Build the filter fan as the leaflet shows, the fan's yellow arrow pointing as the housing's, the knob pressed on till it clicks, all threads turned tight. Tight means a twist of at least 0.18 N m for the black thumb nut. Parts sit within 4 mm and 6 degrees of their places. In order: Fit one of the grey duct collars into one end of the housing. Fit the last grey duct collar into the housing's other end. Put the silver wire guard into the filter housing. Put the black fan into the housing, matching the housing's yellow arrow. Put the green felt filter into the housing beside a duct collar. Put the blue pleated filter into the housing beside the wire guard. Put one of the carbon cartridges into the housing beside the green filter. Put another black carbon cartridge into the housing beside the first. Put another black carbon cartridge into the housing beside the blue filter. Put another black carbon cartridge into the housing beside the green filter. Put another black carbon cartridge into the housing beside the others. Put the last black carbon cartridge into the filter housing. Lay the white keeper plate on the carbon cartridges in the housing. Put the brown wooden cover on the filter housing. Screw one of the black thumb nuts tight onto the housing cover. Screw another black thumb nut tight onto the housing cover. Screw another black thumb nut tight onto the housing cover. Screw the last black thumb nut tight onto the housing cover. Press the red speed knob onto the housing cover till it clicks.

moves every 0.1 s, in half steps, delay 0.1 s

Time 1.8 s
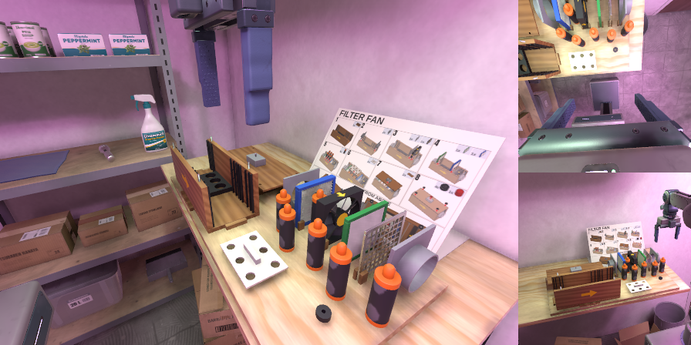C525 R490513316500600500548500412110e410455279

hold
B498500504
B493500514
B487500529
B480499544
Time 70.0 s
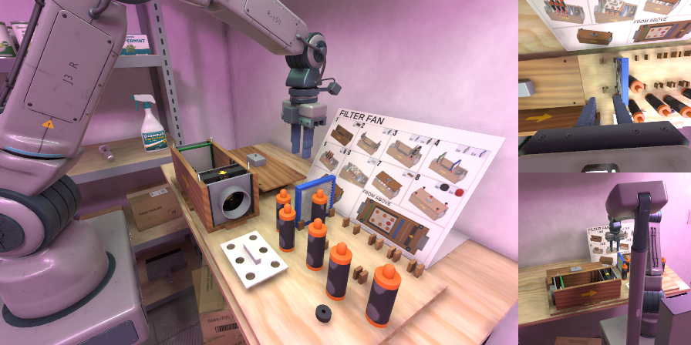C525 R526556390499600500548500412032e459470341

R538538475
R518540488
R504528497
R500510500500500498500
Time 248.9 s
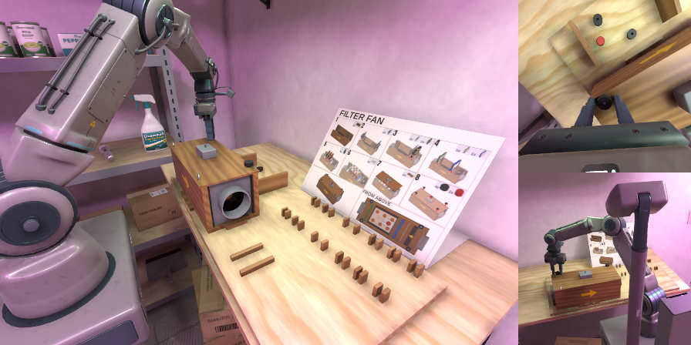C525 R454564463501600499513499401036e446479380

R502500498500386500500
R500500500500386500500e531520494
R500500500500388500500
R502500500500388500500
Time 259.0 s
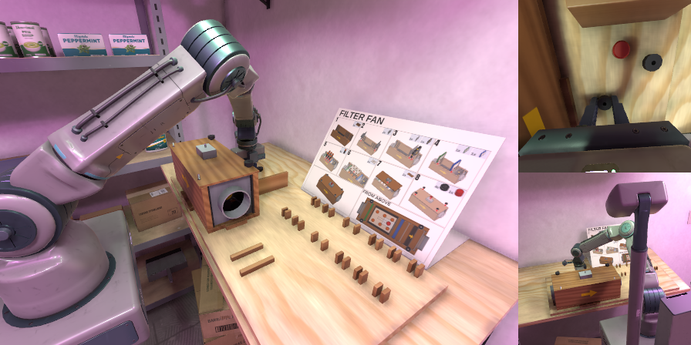C525 R488599442501600500588500548025e479500364

R500426500500482500500
R500406498500466502500
R498394500500456500500
R492392501500452500500
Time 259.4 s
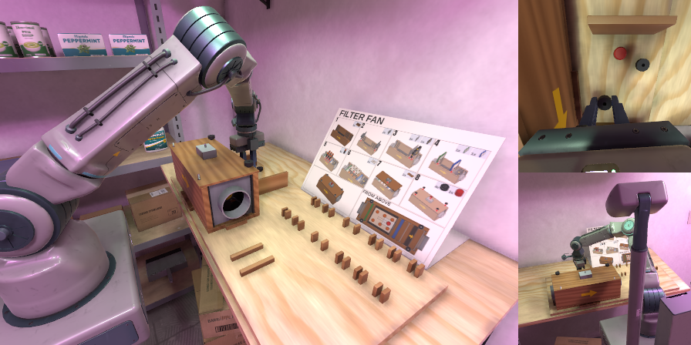C525 R488585442500600500581500559025e478495360

R478396501498446500500
R461402503498440502500e486476486
R443414503500438500500e485478488
R427428503500440500500e481478493
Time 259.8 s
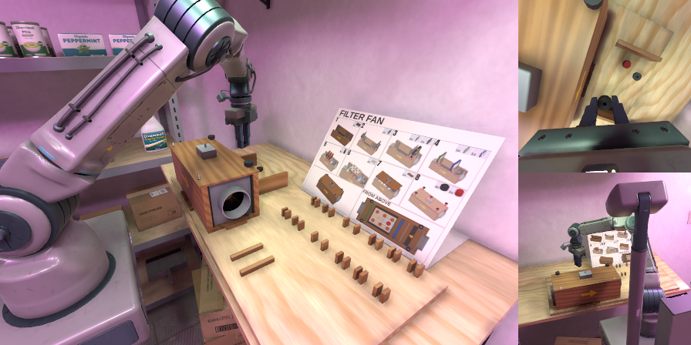C525 R483563442500600499552500585025e474488357

R409450504500444500500e478480501
R396466507500448500500e481482508
R392484506498452502500
R392494506500454502500
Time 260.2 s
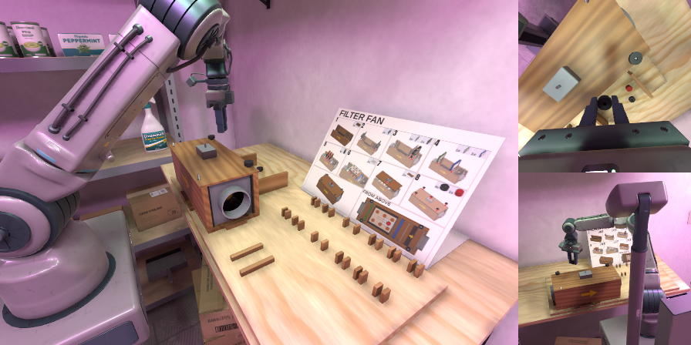C525 R465551443501600500513500599025e470484356

R392500506500456500500
R391500504500456500500
R391500504500456500500
R397502505500458500500e485506536
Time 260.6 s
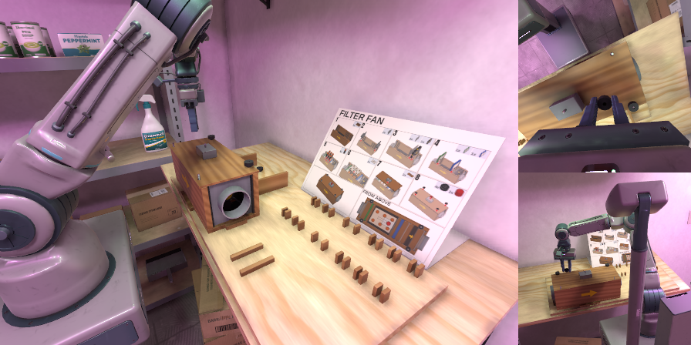C525 R442551444501600499479501598025e466481361

R415502505500464500500
R439506504500474502500
R467516502500486502500
R486524500
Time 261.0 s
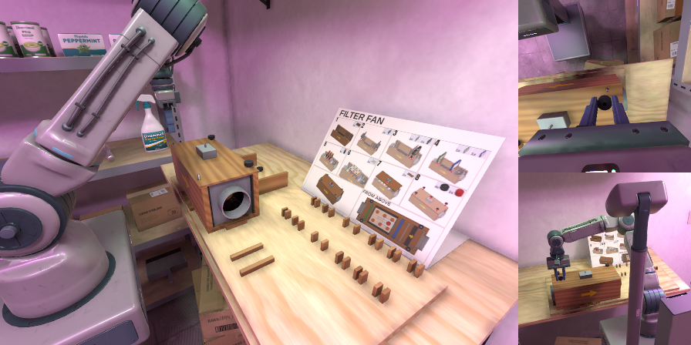C525 R424551445501600499455501589025e463482368

R496518499
hold
hold
R502500500
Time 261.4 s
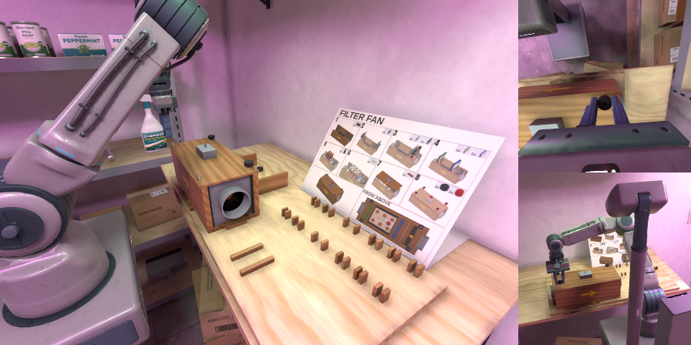C525 R422555445501600499453501588025e463483369

hold
hold
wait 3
R508510503
R515520508
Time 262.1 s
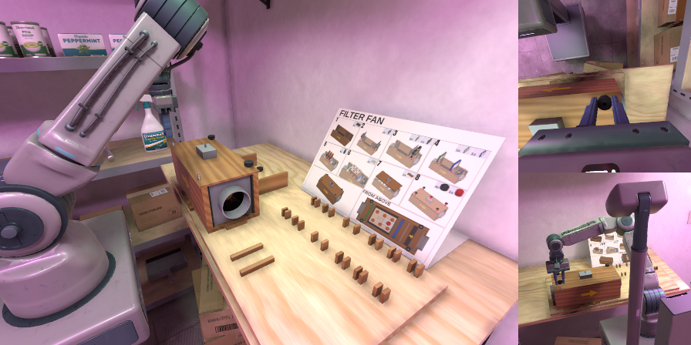C525 R422555446501600499453501588025e463484369

R513522508
R506518503
R498514498502500498500
R498512498
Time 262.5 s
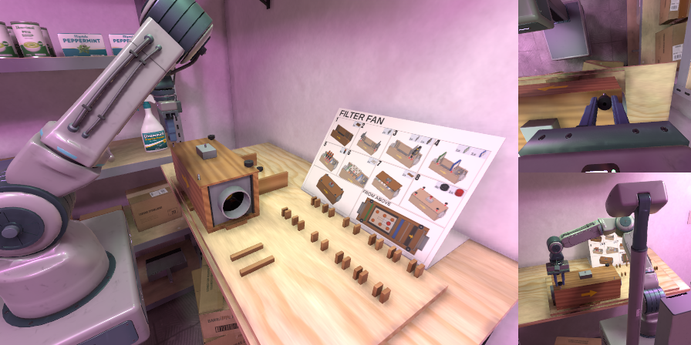C525 R424559447501600499453501588025e464485370

R500510500500500500500
R502508500
R502506500
R500506498
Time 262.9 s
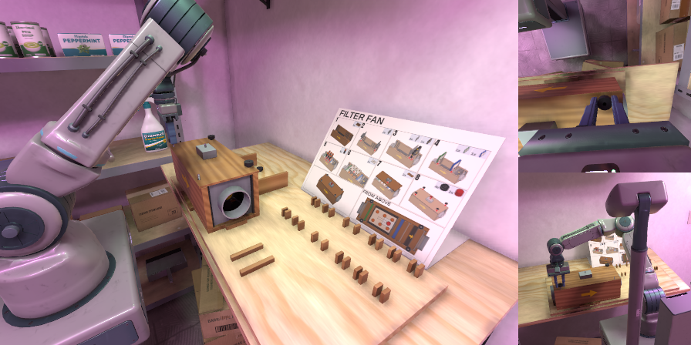C525 R424561447501600500453501588025e464486371

hold
hold
hold
R500504500
R500508500
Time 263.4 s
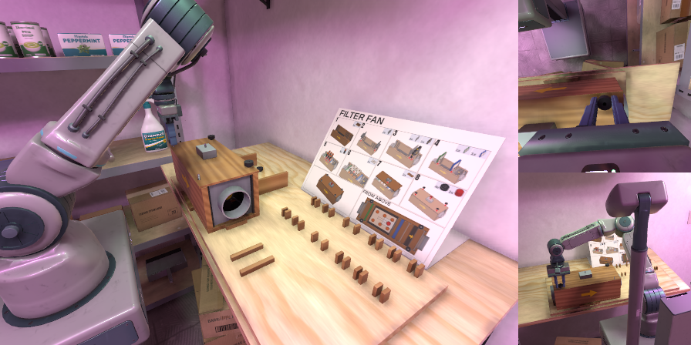C525 R424562446501600500453501588025e464486371

R500508500
R500506500500506500500
R500502500500542500500
R500502500500582500500e472474494
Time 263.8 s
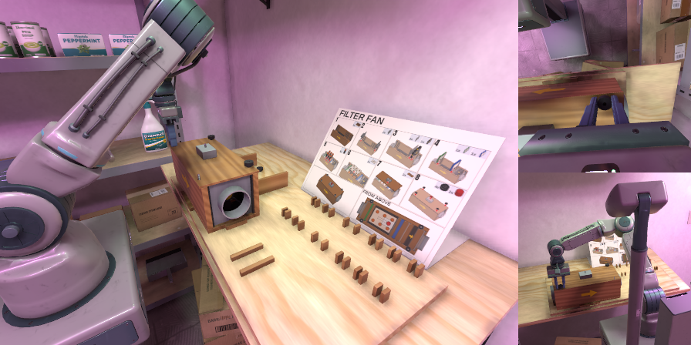C525 R424563447501600500454501589025e464486371

R500504500500602500500
R500504500500606500500
R500504500500606500500e459466493
R500504500500606500500
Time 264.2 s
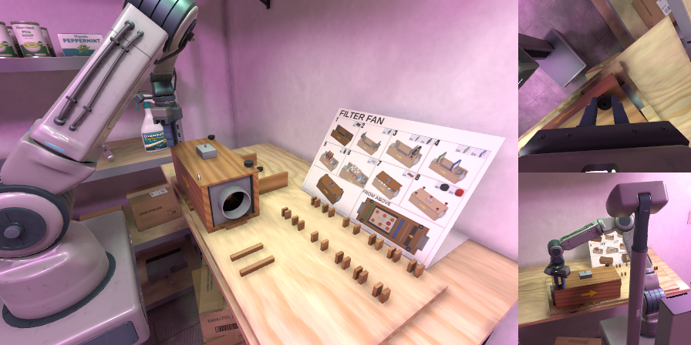C525 R424563447501600500519500598025e457480370

R500504500500606500500
R500504500500608498500e460472497
R500504500500608498500
R500504500500606500500
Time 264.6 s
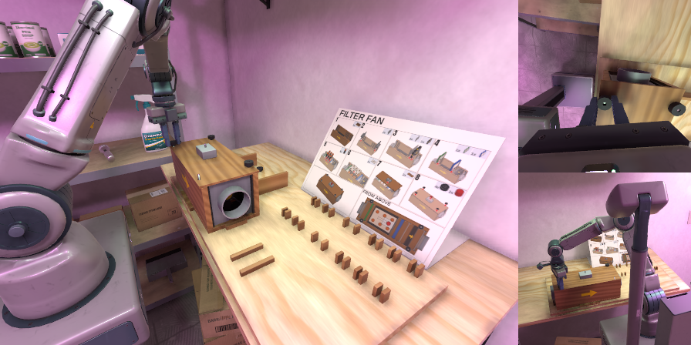C525 R424563447501600499582500557025e448473368

R500504500500606500500
R500504500500606498500
R500504500500606498500e466486500
R500504500500606500500
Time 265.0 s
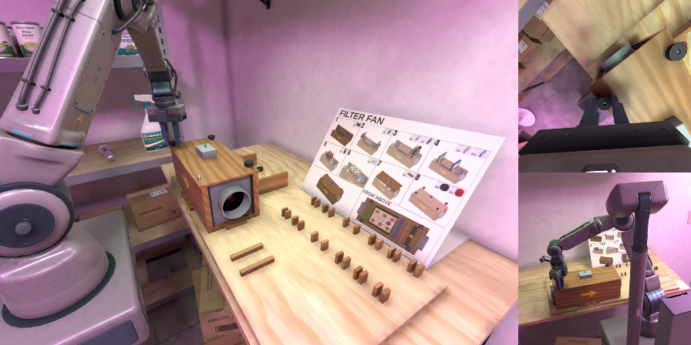C525 R424563447501600499599499483025e440469368

R500504500500606500500
R500504500500606498500
R500504500500606498500
R500504500500606498500
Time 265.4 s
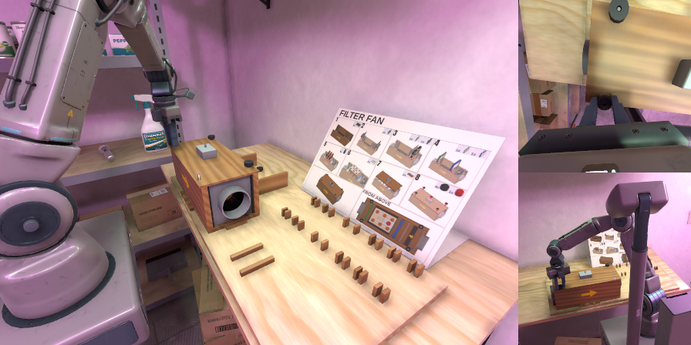C525 R424563447501600499559499419025e433466368

R500504500500606500500e480494501
R500504500502608500500
R502504500502608500500
R502504500500606498500
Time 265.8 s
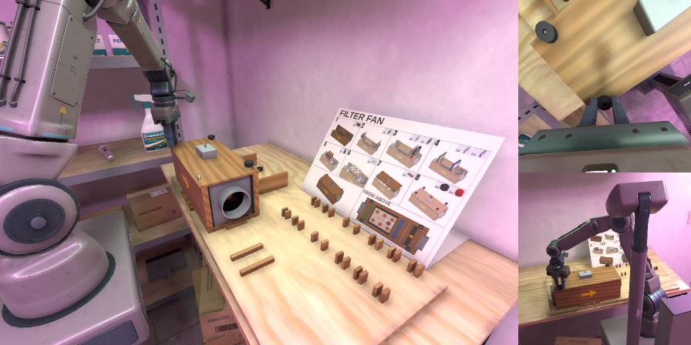C525 R424563447501600499485500401025e428465369

R502504500500606498500
R502504500502600500500
R500504500502564500500
R500504500500524498500
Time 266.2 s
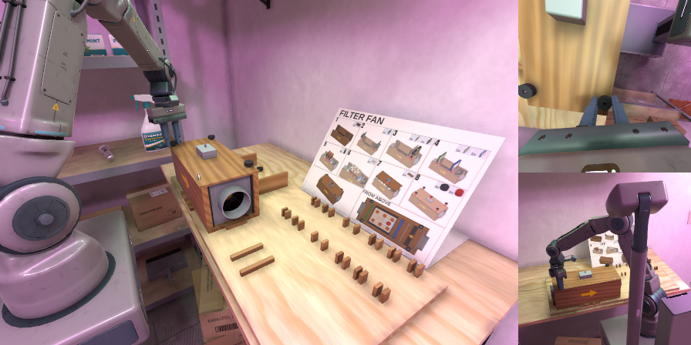C525 R424563447500600499421500438025e423464369

hold
hold
R502504500500498500510
hold
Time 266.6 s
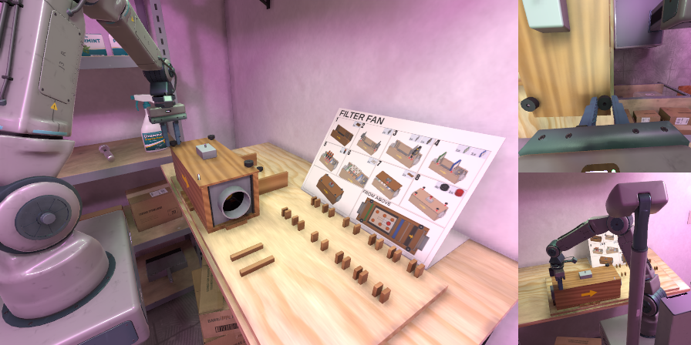C525 R424563447501600499415500448025e422464369

R500502500
R498500498500500498500
R498498498500492498500
R500498500500454500500
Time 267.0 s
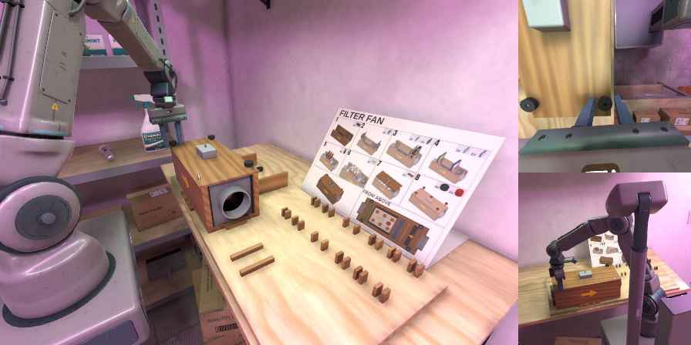C525 R424564447501600499415500447035e422464369

R500498500500412500500e525504497
R502500500500392500500
R502500500498388500500
R500498500498386500500
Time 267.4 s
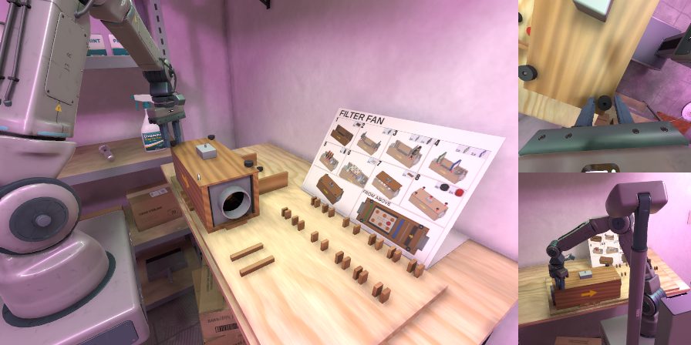C525 R424563447501600500453501412035e426464368

R500498500500386502500
R500498498500386502500
R500498498498386500500e533510498
R498500500498386500500
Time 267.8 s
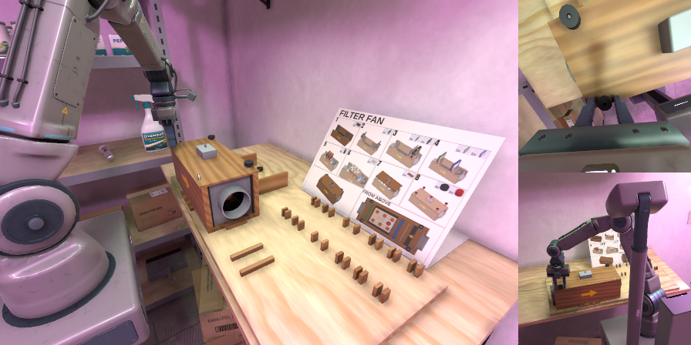C525 R424563447501600500534500406035e430465368

R500500500500388500500
R500500500500388500500
R500500500500386500500
R500500500498386500500e544518502
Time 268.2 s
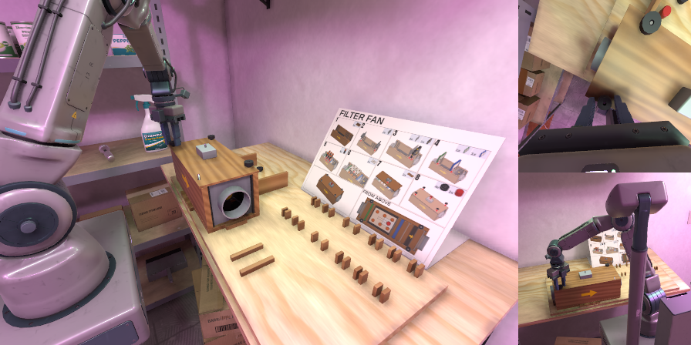C525 R424563447501600500592499461035e437468368

R500500500498386500500
R500500500500388500500
R500500500500388500500
R500500498500386500500e548530502
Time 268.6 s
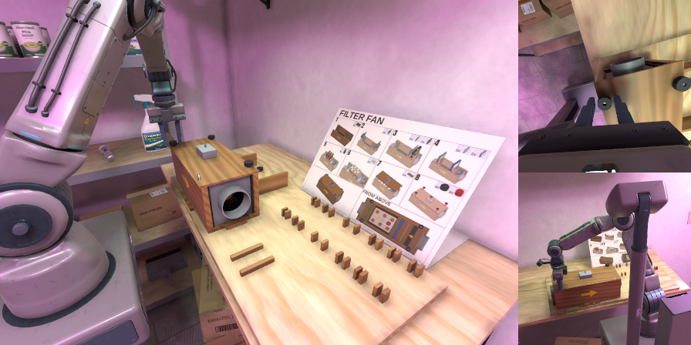C525 R424563447501600500591499542035e446472368

R500500500498386500500
R502500500498386500500
R500498500500388500500
R500500498500388500500e548540506
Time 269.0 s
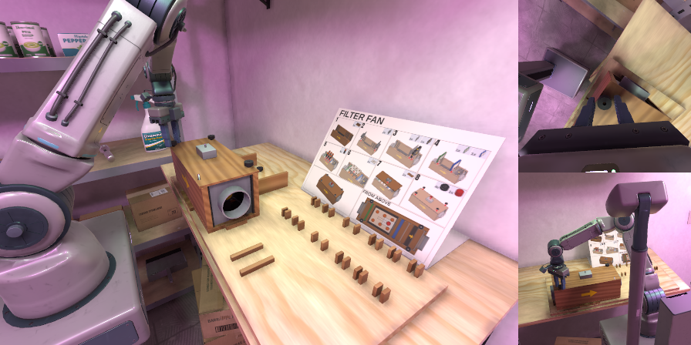C525 R424563447501600499530500595035e456478369

R500500498500386500500
R500500500500386500500
R500500500500386500500
R500500500498388500500e537548513
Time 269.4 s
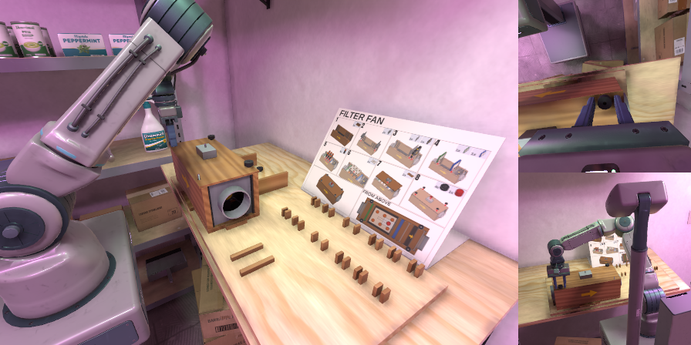C525 R424563447501600500450501586035e465487371

R500500500498388500500
R500500500500386500500
R500500500500394500500e527544512
R500500500500432500500
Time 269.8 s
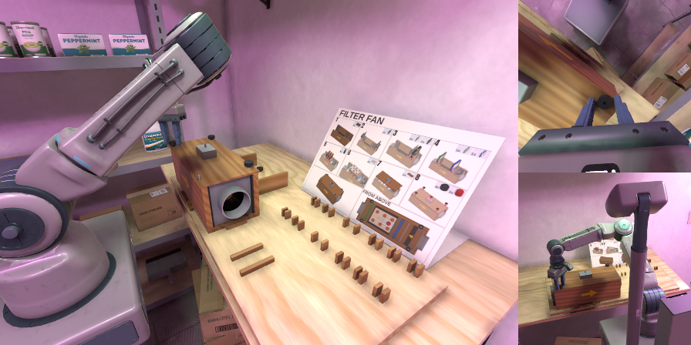C525 R424563447501600500402501521035e472496373

hold
hold
hold
R500500500500500500465
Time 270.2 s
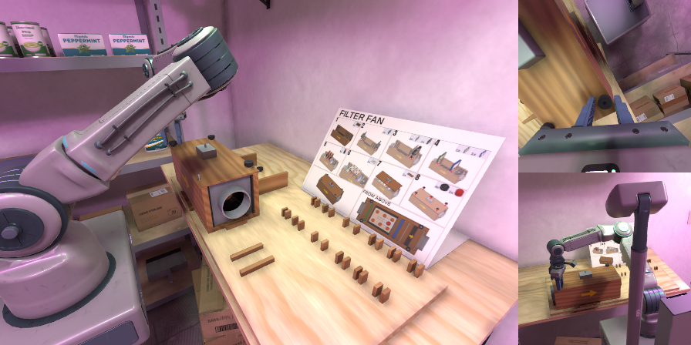C525 R424563447501600500400501491035e474500375

hold
R500500498
hold
R500500498500508500500
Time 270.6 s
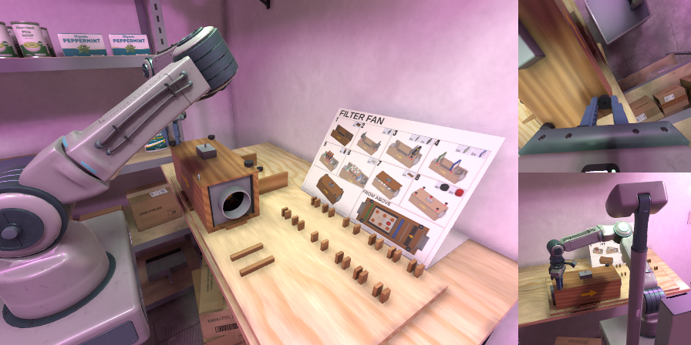C525 R424563447501600500400501491024e474500375

R500500498500546500500
R500500498500588500500e481466491
R500500498500610500500
R500500498500614500500
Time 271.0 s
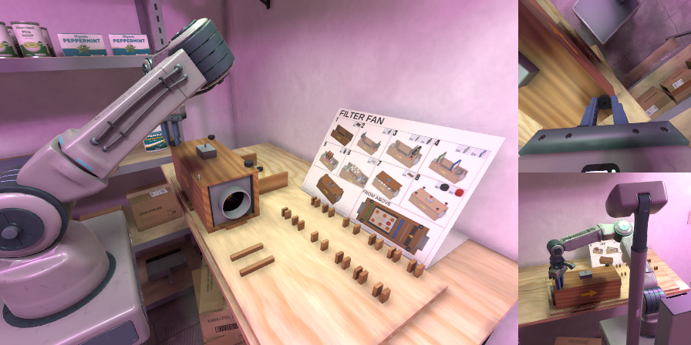C525 R424563447501600500403501523024e472496374

R500500498500614500500e467456488
R500502498500616500500
R500502500500616500500
R500502500500614500500e459458491
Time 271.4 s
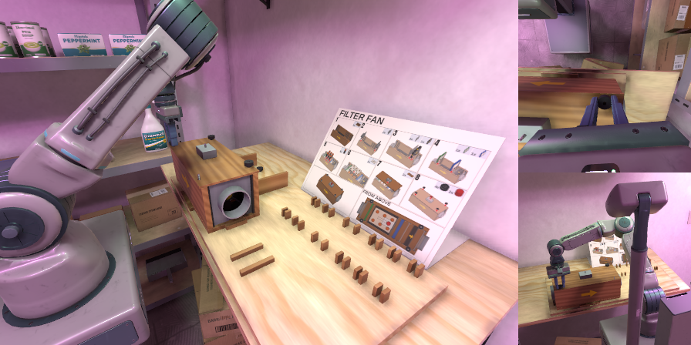C525 R424563447501600499451501587024e465487371

R500502500502614500500
R500502500502614500500e457464492
R500502500500614498500
R500502500500614498500
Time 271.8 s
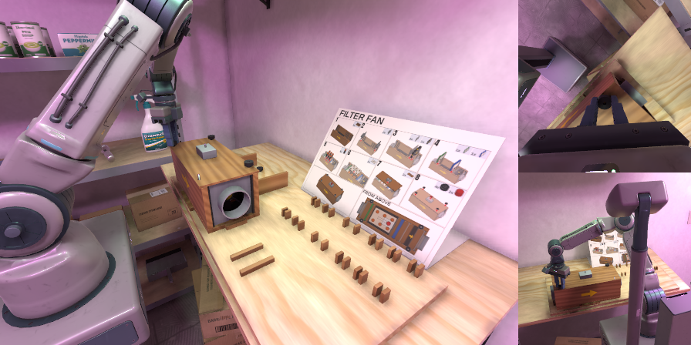C525 R424563447500600499532500595024e456478369

R500502500502614500500e456470494
R500502500500614500500
R500502500500612498500
R500502500500614498500
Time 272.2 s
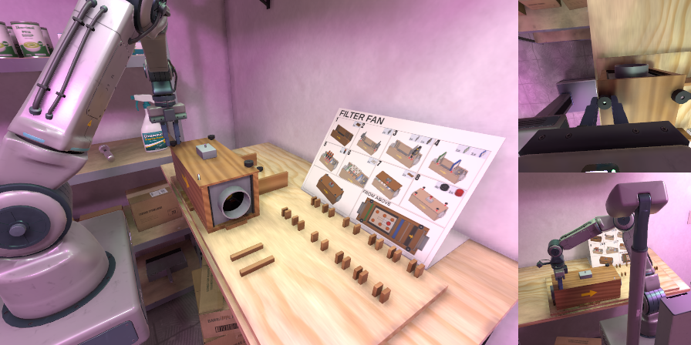C525 R424563446500600499592500540024e446472368

R500504500500614498500e462484499
R500504500500614498500
R500504500500612500500
R500504500500612500500
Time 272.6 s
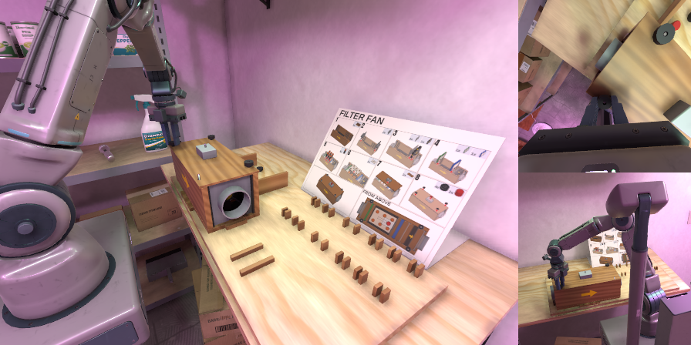C525 R424563446501600499591499459024e438468368

R500504500500614498500
R502504500500614498500e473492503
R502504500500614500500
R502504500500614500500
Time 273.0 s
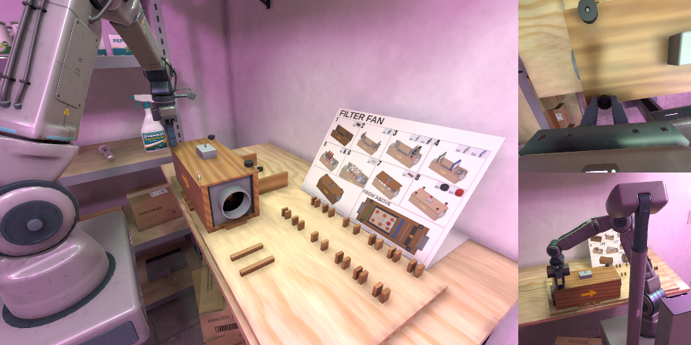C525 R424563447501600499532499405024e430466368

R502504500500614498500
R502504500500612498500
R502504500500612498500
R502504500500606498500
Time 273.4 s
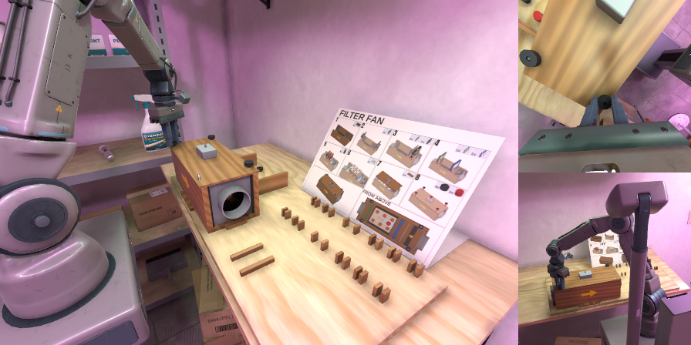C525 R424563447500600499452500412024e425464369

R502504498500568498500
R500504498500526498500
hold
hold
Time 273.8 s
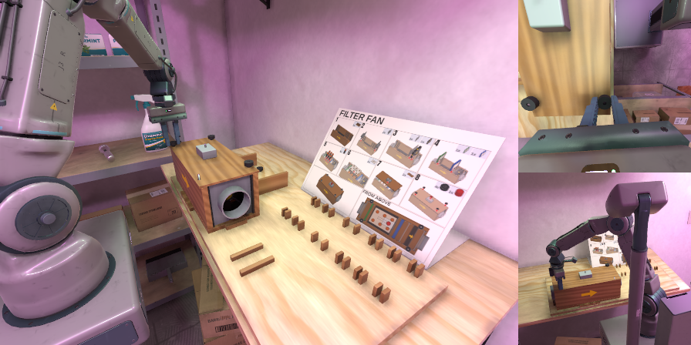C525 R424563447500600500415500448024e422464369

R502504498500498498512
hold
hold
hold
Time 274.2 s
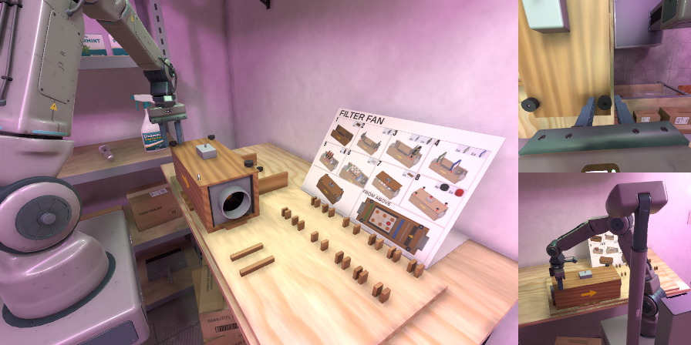C525 R424563447500600500415500448036e422464369

R498500500500492500500
R498500500500454500500e516502500
R500500500500412500500
R502500500500390500500
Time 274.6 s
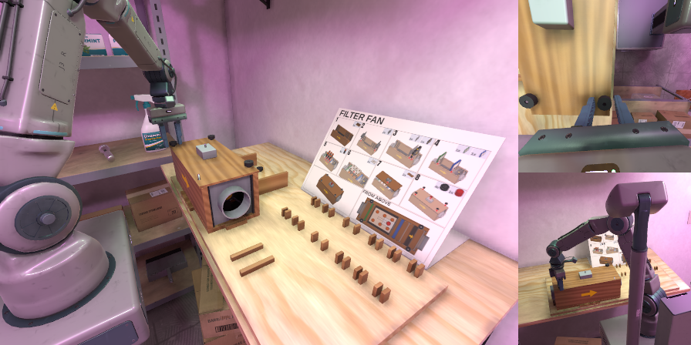C525 R424563447501600500423500437036e423464369

R500500500498386500500
R500500500498386500500
R500500500500386500500
R500498498500386500500e533508496
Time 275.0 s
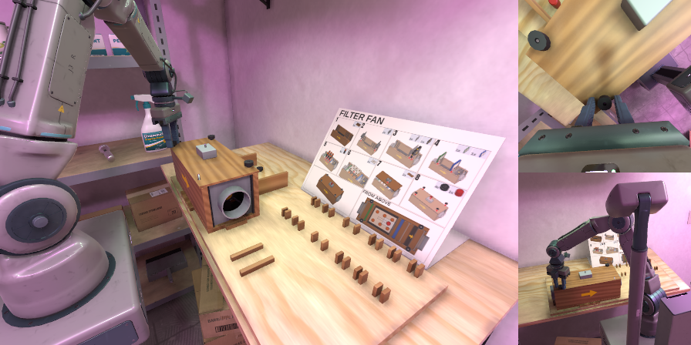C525 R424564447501600499493500400036e428465369

R500498498498386500500
R500500500498388500500
R500500500500388500500
R500500498500386502500
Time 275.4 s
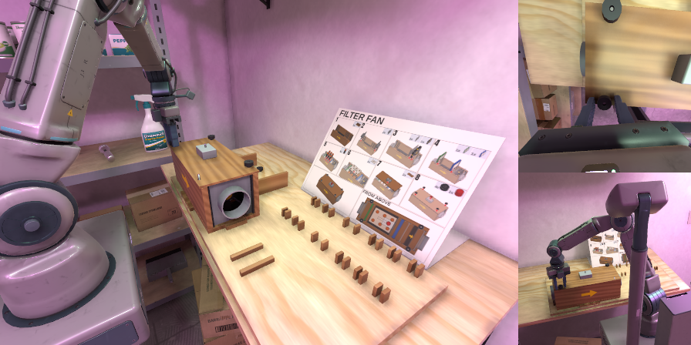C525 R424563447501600500569499428036e434467368

R500500498498386502500e540516501
R500500500498386500500
R500500502500388500500
R500500500500388500500e544524502
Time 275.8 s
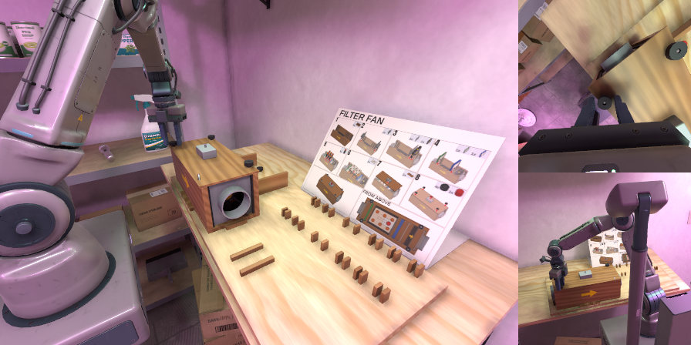C525 R424563446501600499600499502036e442470368

R500500500500386500500
R500500500500386500500
R500500500500386500500e546532506
R500500498500388500500
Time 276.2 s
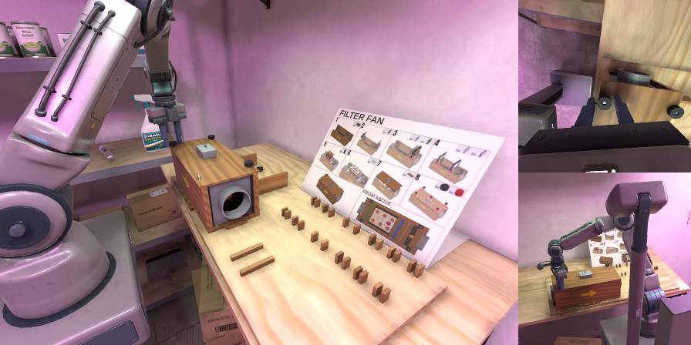C525 R424563447501600500566500575036e451475369

R502500500500388500500
R500500500500386500500e545540510
R498500500500386500500
R500500500500388500500
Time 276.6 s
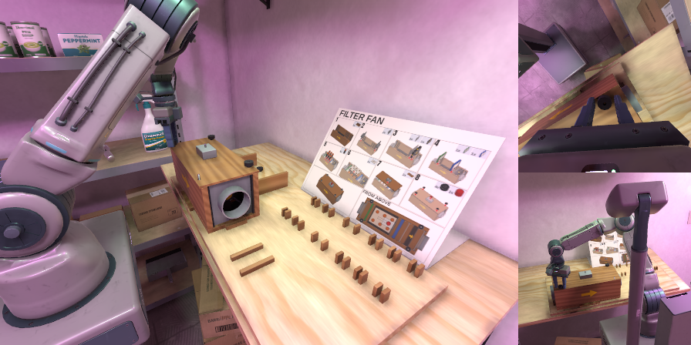C525 R424563447501600500489500599036e460482370

R500500500500388498500e539546513
R500500500500386498500
R502500500498386500500
R500500498498386500500
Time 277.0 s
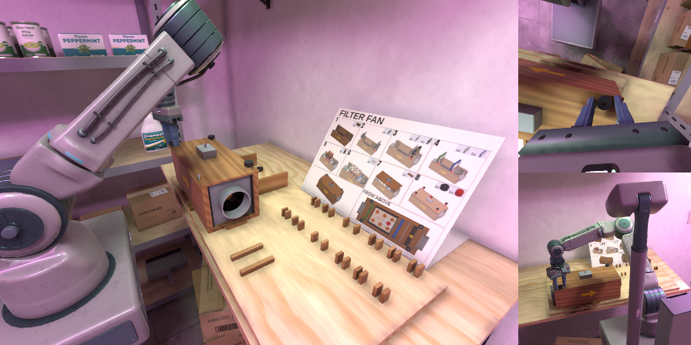C525 R424563447501600500419501559036e469492372

R498500500500394500500e527544512
R500500500500434500500
R502500500500476500500
R498500498500496500500
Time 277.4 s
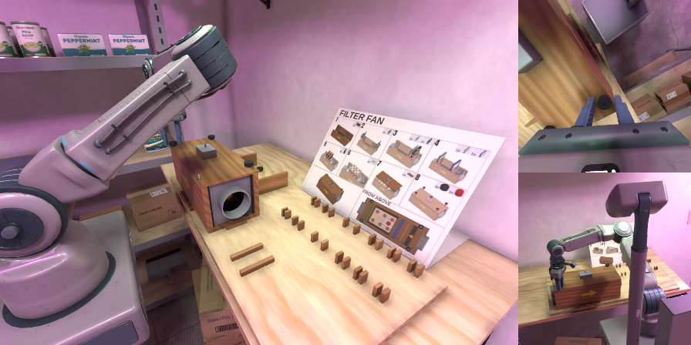C525 R424563447501600500400501493036e474500375

R498500498
R500500500500500500465
hold
hold
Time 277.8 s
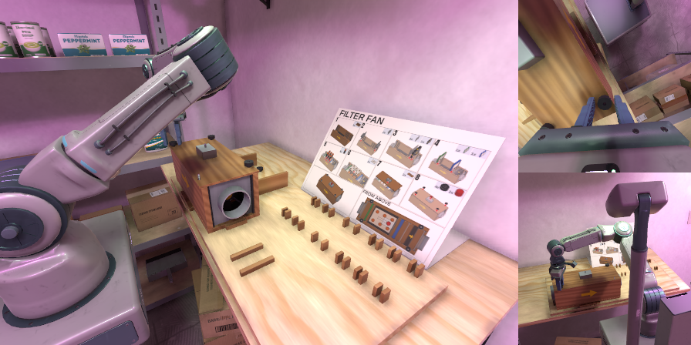C525 R424563447501600500400501491034e474500375

hold
R500500500500508500500
R500500500500546500500
R500500500500588500500e481468491
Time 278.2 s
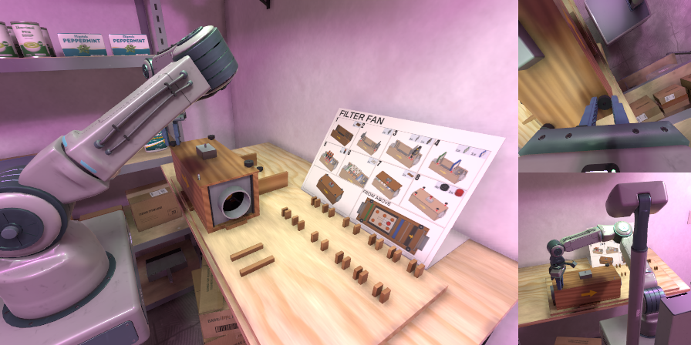C525 R424563447501600500400501493025e474500375

R500500500500610500500
R500500500500614500500
R500500500500614500500e467456488
R500500500502614500500
